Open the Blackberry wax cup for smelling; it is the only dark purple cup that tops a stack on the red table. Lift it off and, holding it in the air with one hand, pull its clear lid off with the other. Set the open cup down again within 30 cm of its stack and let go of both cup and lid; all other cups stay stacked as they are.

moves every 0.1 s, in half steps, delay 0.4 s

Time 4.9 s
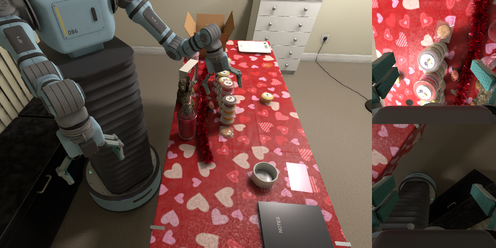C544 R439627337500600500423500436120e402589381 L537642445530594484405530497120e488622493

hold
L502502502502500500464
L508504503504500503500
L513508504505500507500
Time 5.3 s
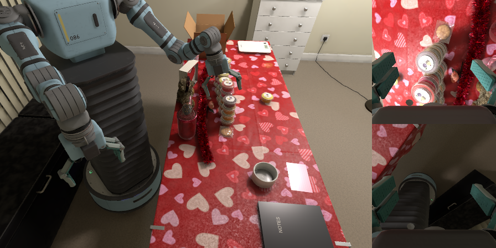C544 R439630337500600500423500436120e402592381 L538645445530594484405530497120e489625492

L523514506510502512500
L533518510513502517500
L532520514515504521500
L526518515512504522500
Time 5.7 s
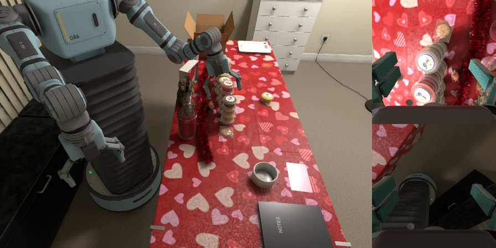C544 R439630337500600500423500436120e402592381 L538645445529594485404529498109e489624492

L518516515511504520500
L510518514509504520500
L504524511506504513500
L501530506503504509500
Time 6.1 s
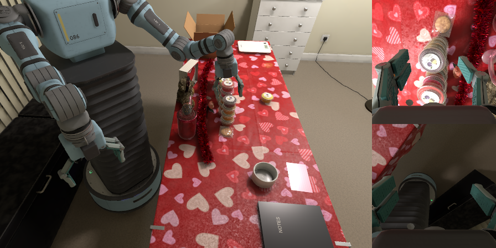C544 R439630337500600500423500436120e402592381 L543649446519598492402519501084e494618487

L499526504502502502500
L500518502
L500510500
hold
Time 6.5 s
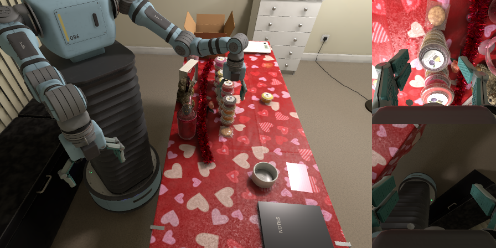C544 R439630337500600500423500436120e402592381 L547653449502600499400502505084e497611483

hold
L500500500500500500476
hold
hold
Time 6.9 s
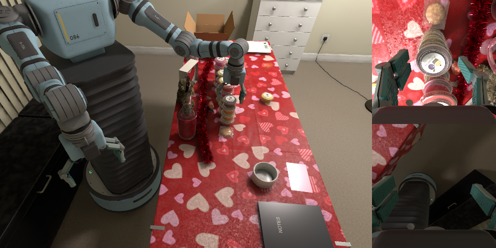C544 R439630337500600500423500436120e402592381 L547658450500600500400500506084e497611482

hold
hold
hold
L500500500500500500494
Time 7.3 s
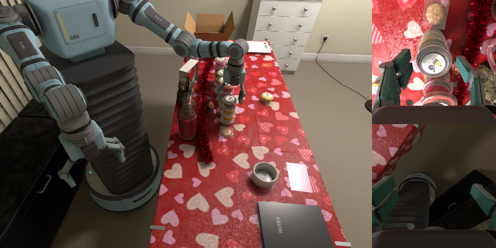C544 R439630337500600500423500436120e402592381 L547658450500600500400500506078e497611482

hold
hold
hold
hold
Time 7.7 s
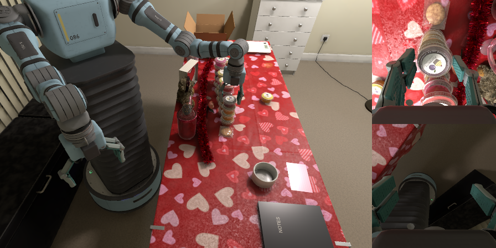C544 R439630337500600500423500436120e402592381 L547658450500600500400500506064e497611482

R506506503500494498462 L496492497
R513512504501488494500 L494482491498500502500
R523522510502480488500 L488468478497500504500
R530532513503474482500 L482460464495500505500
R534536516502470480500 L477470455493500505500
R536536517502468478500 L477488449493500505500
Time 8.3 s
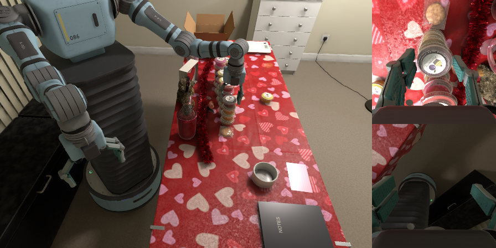C544 R439631338500600500425500434119e402592381 L547657450500600500400500506064e497611482

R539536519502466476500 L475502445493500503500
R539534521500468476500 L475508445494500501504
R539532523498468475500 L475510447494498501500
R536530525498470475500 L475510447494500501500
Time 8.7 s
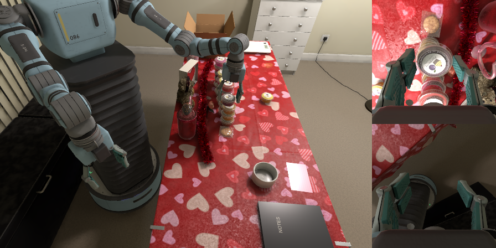C544 R445637340510599503437509422082e402596382 L543651443498600497400498506066e497609478

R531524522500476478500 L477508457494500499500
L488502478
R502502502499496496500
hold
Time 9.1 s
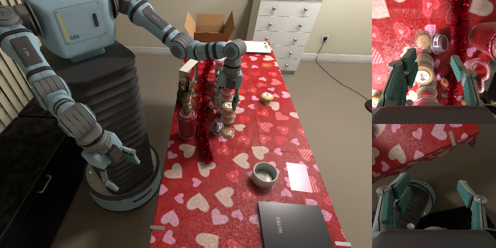C544 R454644345525597507460517410082e401602385 L538652432496600493400496506060e494608472

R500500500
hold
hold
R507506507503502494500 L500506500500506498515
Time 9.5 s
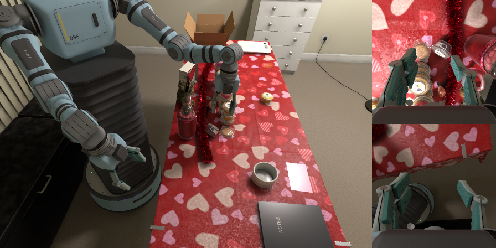C544 R458647347533594510472520406082e400606386 L535653426496599491400497506060e492608469

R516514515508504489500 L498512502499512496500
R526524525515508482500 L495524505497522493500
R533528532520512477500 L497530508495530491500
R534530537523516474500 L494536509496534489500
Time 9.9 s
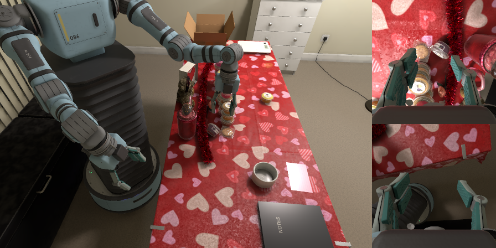C544 R458647347533594510472520406082e400606386 L535653426496599490400497506060e492609469

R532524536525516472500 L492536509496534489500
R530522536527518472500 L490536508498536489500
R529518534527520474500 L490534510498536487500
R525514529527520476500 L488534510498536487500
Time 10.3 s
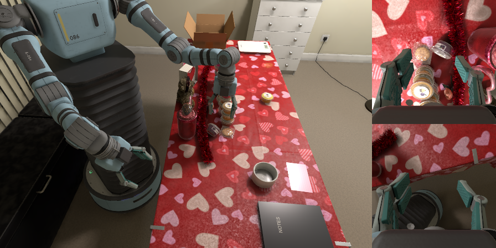C544 R462651351542589516470530409082e398610387 L535657427499599489402501518075e490613471

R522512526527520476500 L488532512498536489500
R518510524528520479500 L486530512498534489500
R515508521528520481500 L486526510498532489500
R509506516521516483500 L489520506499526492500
